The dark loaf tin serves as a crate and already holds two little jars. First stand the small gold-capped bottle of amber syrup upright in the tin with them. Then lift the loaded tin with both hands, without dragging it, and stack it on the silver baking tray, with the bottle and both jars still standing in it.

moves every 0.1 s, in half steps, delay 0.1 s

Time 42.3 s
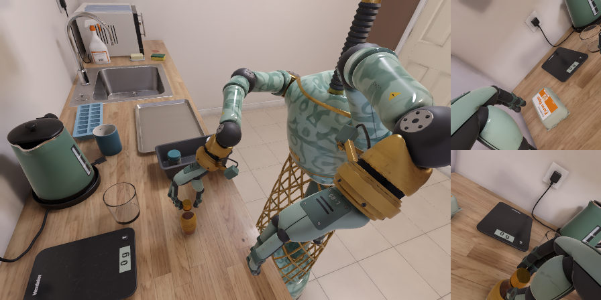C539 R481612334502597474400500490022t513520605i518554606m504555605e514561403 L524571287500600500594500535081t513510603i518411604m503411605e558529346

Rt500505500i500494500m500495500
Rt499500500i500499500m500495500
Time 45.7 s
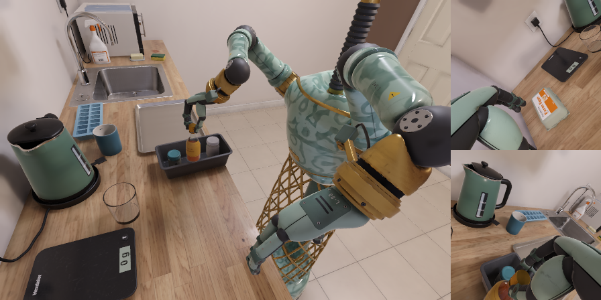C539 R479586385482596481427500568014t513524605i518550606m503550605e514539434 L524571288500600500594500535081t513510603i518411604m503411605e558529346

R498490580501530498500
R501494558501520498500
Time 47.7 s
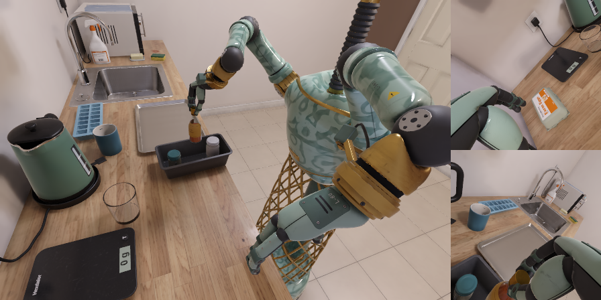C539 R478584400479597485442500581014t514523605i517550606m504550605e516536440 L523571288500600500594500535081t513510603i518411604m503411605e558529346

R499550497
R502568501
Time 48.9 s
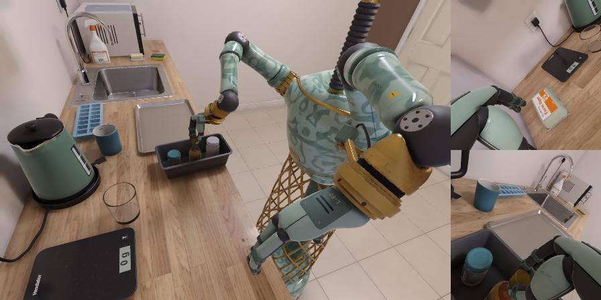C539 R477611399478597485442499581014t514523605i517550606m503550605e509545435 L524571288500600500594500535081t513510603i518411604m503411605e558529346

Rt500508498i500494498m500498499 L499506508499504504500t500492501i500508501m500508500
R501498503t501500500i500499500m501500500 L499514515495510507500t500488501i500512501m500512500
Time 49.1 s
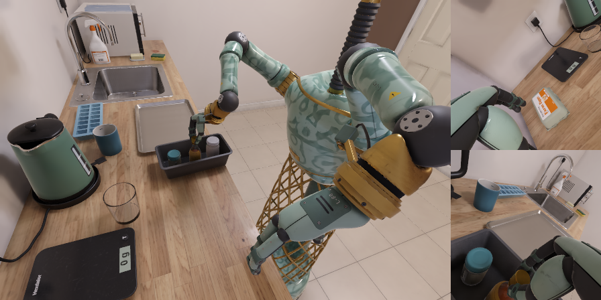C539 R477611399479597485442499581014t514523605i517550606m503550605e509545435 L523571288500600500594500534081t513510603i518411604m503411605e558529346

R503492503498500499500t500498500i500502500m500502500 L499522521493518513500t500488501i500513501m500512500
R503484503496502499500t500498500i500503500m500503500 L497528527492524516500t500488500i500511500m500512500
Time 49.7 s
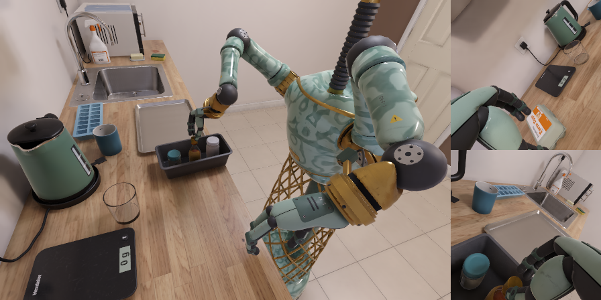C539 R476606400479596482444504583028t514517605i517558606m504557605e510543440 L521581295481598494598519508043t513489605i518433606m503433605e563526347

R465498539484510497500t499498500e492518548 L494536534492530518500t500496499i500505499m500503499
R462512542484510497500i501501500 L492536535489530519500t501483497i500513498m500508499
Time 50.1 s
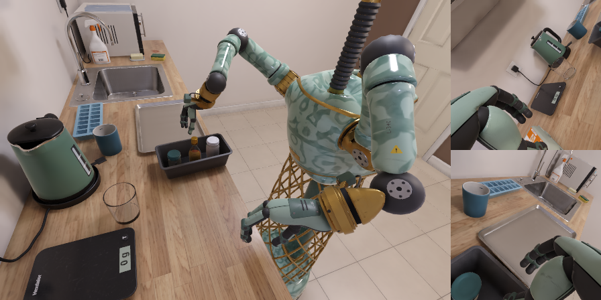C539 R468606408480594472450515585039t513513604i517565605m503565605e509547451 L519589302466594493593533485027t513479604i518442605m504438605e565525341

R481530525486508497500 L490536545491532520500i500493501
R488528517490506499500 L489536549491530520500t500506500
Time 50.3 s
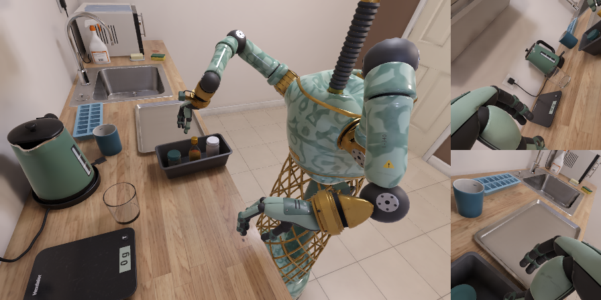C539 R465610411480592467454521586039t513514605i518565605m503565605e509549454 L517593307458590494588539473033t513482605i518438606m503436605e565526338

R493522513492506499500 L487536555492530518500
R497516509494504500500 L485536562491530520500
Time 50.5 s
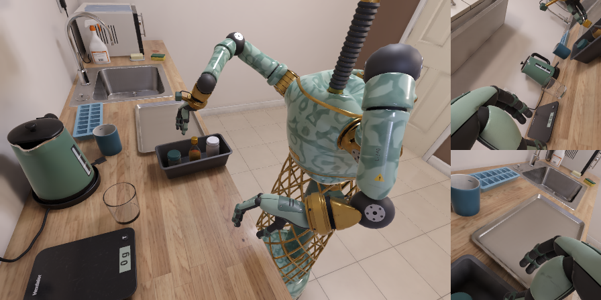C539 R464613413480591464455524586038t513514605i518565605m503565605e508551455 L515597313450587496581545462037t513485605i518436606m503435606e563528335

R499508504 L481536572491530520500
L477536579489530519500
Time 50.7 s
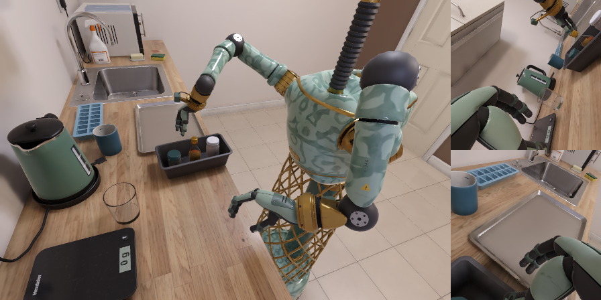C539 R463614413480590462457526586038t513514605i518565605m503565605e508551456 L513600320444583499573549452038t513486604i518436606m503435606e560530333

L474534586490530518500
L473530594492528516500
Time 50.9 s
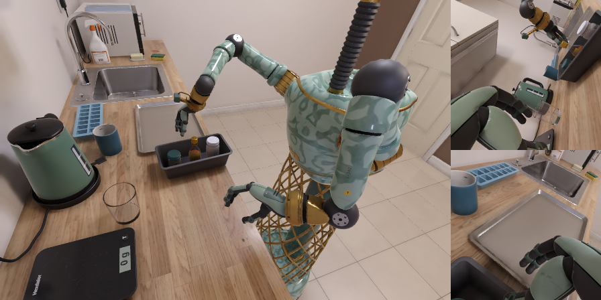C539 R463614413480590462457526586038t513514605i518565605m503565605e508551456 L509604329438579502563551442038t513486604i518436606m503435606e556533333

L472528598492524516500
L470524598495522515500
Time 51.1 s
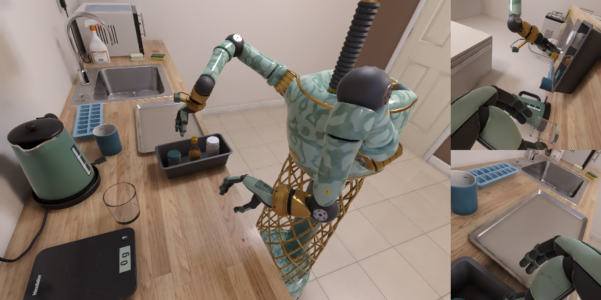C539 R463614413480590462457526586038t513514605i518565605m503565605e508551456 L506607339434575506554553435038t513486604i518436606m503435606e552536335

L469520599495520513500
L469518599494518511500
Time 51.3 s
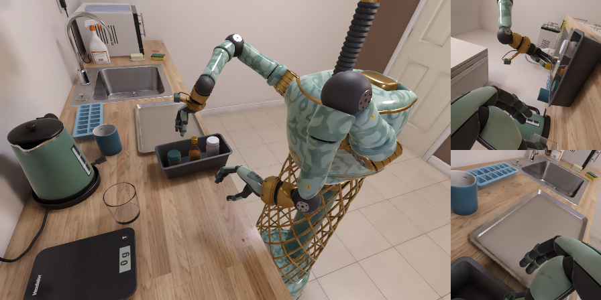C539 R463614413480590462457526586038t513514605i518565605m503565605e508551456 L502610350431571510546554430038t513486604i518436606m503435606e548539339

L471516600495516509500
L469512599497514509500e479522522
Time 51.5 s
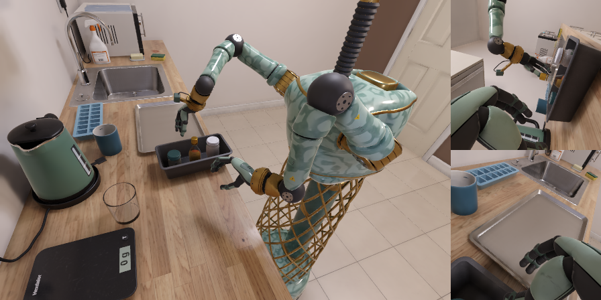C539 R463614413480590462457526586038t513514605i518565605m503565605e508551456 L498612361429569512540554426038t513486604i518436606m503435606e544541345

L471508596497512508500e485522507
L474506586498508506500e484522503
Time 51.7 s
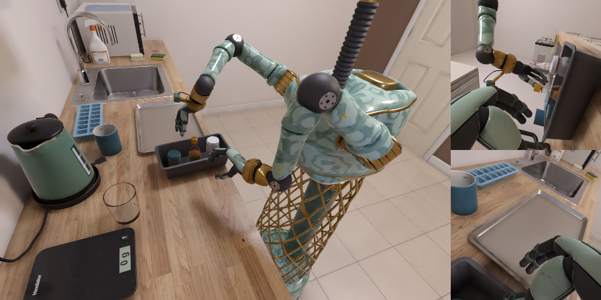C539 R463614414480590462457526586038t513514605i518565605m503565605e508551456 L494613372427567515534554423038t513486604i518436606m503435606e543543345

L481504567499506504500e485522499
L486502546501506503500e489518496
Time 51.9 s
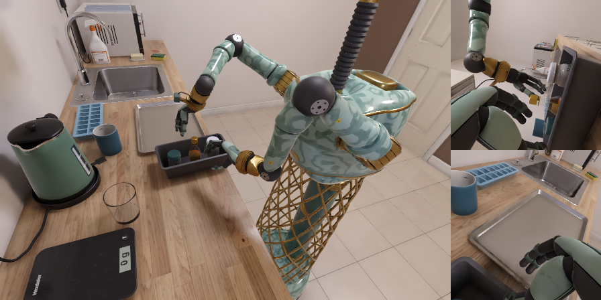C539 R463614414480590462457526586038t513514605i518565605m503565605e508551456 L492614381427566516532554422038t513486604i518436606m503435606e542545346

L494500523501504503500e493512495
hold
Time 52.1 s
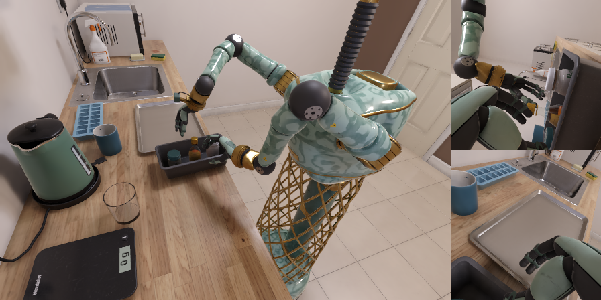C539 R463614413480590462457526586038t513514605i518565605m503565605e508551456 L490614386426565518530555422038t513486604i518436606m503435606e541546345

hold
L503500497500500500500
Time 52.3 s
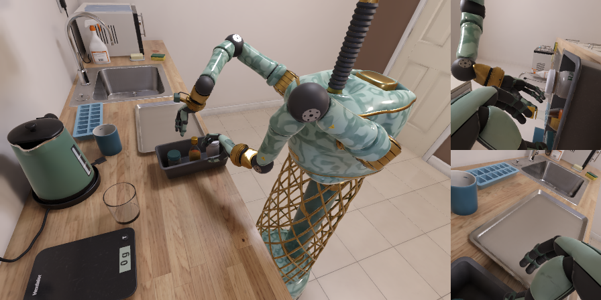C539 R463614413480590462457526586038t513514605i518565605m503565605e508551456 L490614386426565518529555422038t513486604i518436606m503435606e541546345

hold
hold
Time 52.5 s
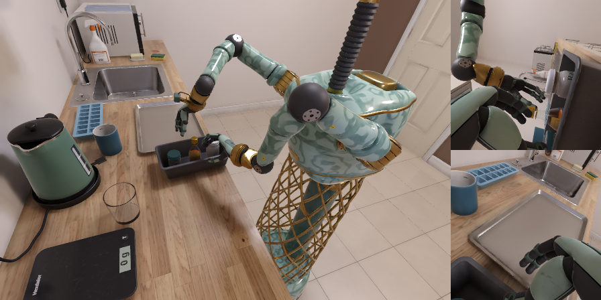C539 R463614413480590462457526586038t513514605i518565605m503565605e508551456 L490614386426565518530555422038t513486604i518436606m503435606e541546345

hold
R503500497 L505500498
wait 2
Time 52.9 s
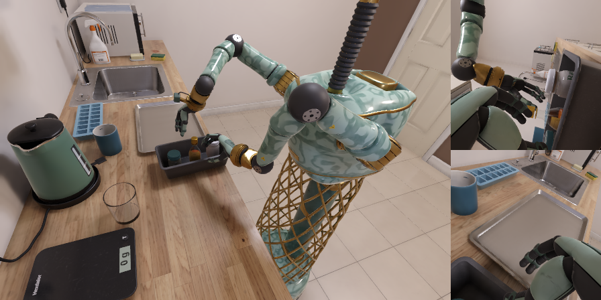C539 R463614413480590462457526586038t513514605i518565605m503565605e508551455 L490614386426565518530555422038t513486604i518436606m503435606e541546345

hold
R508514494t500504500i500496500m500496500 L502514505t500496501i500505500m500505500
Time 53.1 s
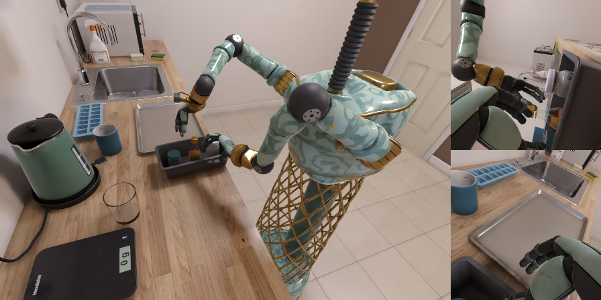C539 R463614413480590462457526586038t513514605i518565605m503565605e508551455 L490614385426565518530555422038t513486604i518436606m503435606e541546345

R512530489t500505500i500495500m500495500 L500530513t500495501i500506500m500506500
R512542485t500505500i500495500m500495500 L497544514t500495500i500506500m500506500e475550493
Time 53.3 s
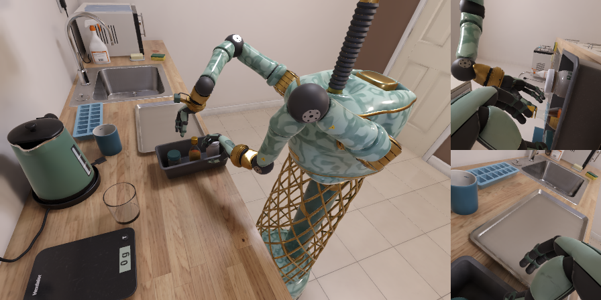C539 R464616412480590462456526586035t513515605i518563605m503563605e507552454 L490616386426565518529555422035t513485605i518438606m503438606e539549346

R510546484t500505500i500495500m500495500 L495550513t500494500i500506500m500506500e475556487
R509540486t500504500i500495500m500495500 L497542509t500494500i500506500m500506500
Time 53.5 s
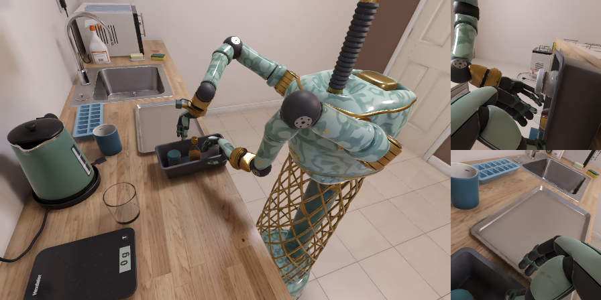C539 R465621411480590462457526586029t513518605i518560605m503560605e506554452 L489621388426565518530555422028t513482605i518442606m504441606e536555345

R507528492t500504500i500495500m500495500e489522488 L502528507t500495500i500506500m500506500
R508514496t500505500i500494500m500495500 L505514504t500495500i500506500m500506500
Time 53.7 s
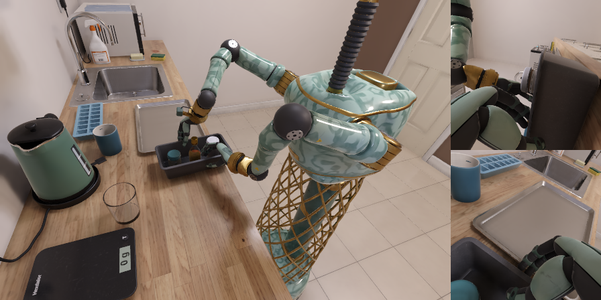C539 R465626409480590462457526586023t513521605i518557605m503557605e505556451 L488626389426565518530555422020t513478605i518445606m504445606e535559345

Rt500505500i500494500m500495500 Lt500494500i500506500m500506500
Rt500505500i500494500m500495500 Lt500494500i500507500m500506500
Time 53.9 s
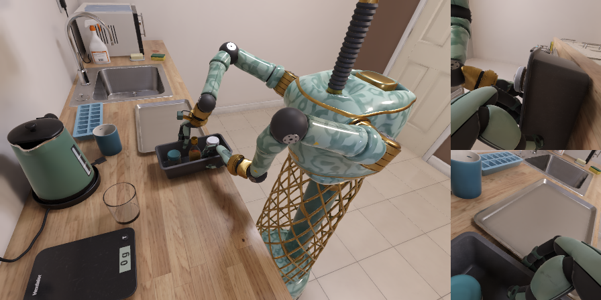C539 R465627409480590462457526586018t513523605i518553606m503554605e505556451 L488627389426565518530555422014t513476605i518449606m504449606e535559345

Rt500505500i500494500m500494500 Lt500494499i500507499m500506499
R503500499t500505500i500494500m500494500 Lt500494499i500507499m500506499
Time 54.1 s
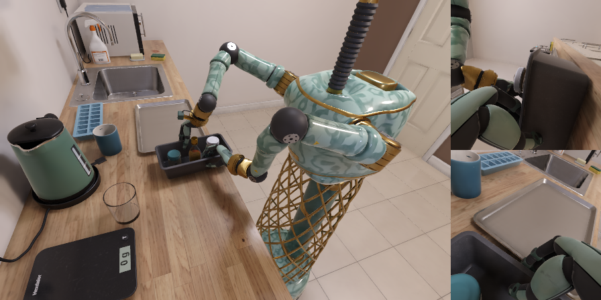C539 R465627410480590462457526586011t513526605i518550606m504551606e505556451 L489627390426565518529555422007t513472605i518453606m503452606e535559345

Rt499505500i500494500m500494500 Lt500494499m500501499
Rt499505500i500494500m500494500 Lt500499500i500501500m500502499
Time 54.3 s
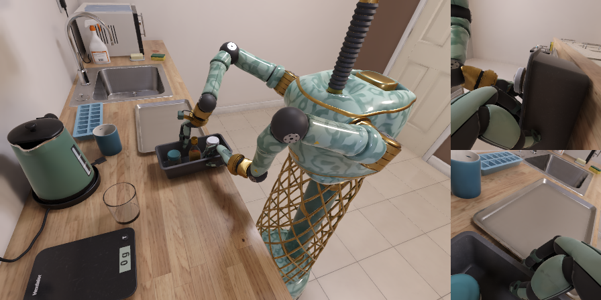C539 R465627410480590462457526586005t513529605i518547606m503547606e505556451 L489627390426565518529555422002t513469604i518456606m503453606e535559345

Rt500505499i500499499m500499499 L503500497t501489496i499508497m500506497
Rt500504500i499499499m500500499 Lt503478489i498515492m501510495
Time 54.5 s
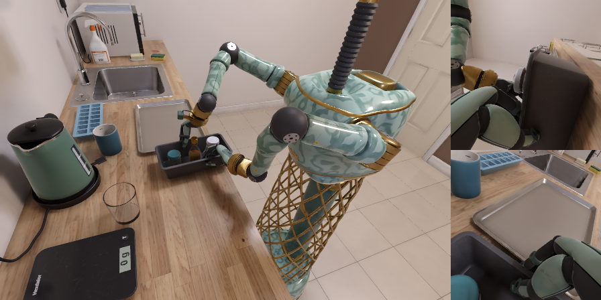C539 R465627410480590462457526586002t513531605i518546607m503545606e505556451 L489627390426565518530554422002t513469605i518456606m503453606e535559345

Rt501513495i498488495m500495497 Lt503473486i498517490m501511494
Rt503524489i498480491m501490496 Lt503479490i498513493m500509496
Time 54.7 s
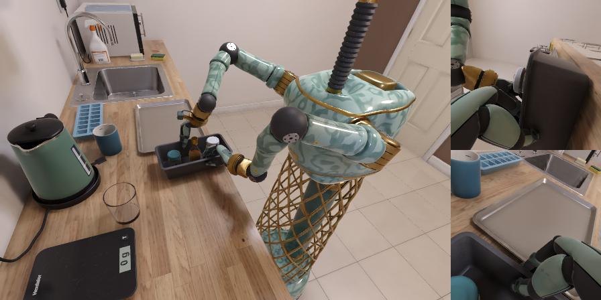C539 R465627410480590462457526586002t513531605i518546606m503545605e505556450 L488627390426565518530554422000t513467604i519458605m504454605e535559345

Rt505533481i498475487m501488494 Lt503480491
Ri498478488 Lt503477489i497515493m500509496
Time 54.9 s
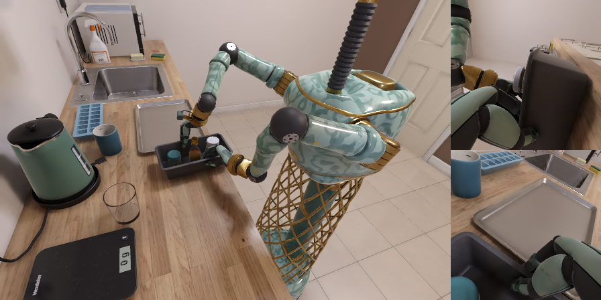C539 R465627409480590462457527586000t513532605i517542606m504543605e505556451 L488627389426565517530554422000t513467604i519458604m503454605e535559345

Lt503480491i497512494
R504496499 Lt504476488i497515492m501510495
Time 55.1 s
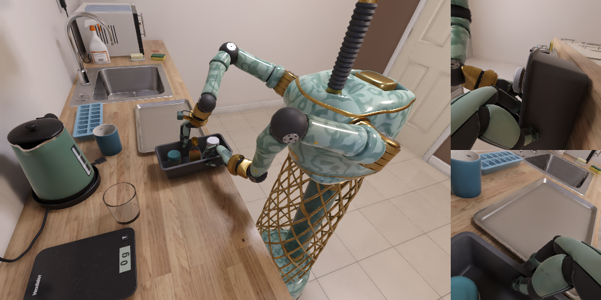C539 R465627409480590462457527586000t513533604i518542605m502543605e505556451 L488627389426565517530554422000t513467604i519458605m503454606e535559345

R504490499t504531482 L502492501t504477489
R504482499 L504484501t503480491i497512494m501508496
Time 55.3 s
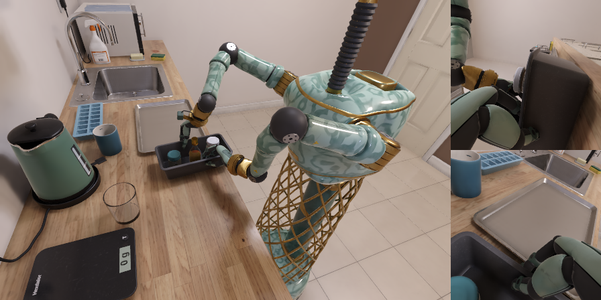C539 R465627409480590462457526586000t513533605i518542605m502543605e505556451 L488627389426565517530554422000t513467604i519458605m503455605e535559345

R504478499 L504476499t504476488i498514492m502509495
R506476500 L504476499t505473486i499516491m502510494
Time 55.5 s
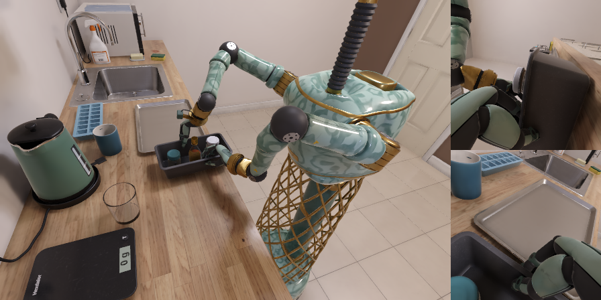C539 R465625409480590462457526586000t513532604i518542605m502542605e505555451 L488625389427566517530554421000t512468604i516458604m503455605e536557345

L506484500t506471484i500518490m501511494
R507492498 Lt505471484
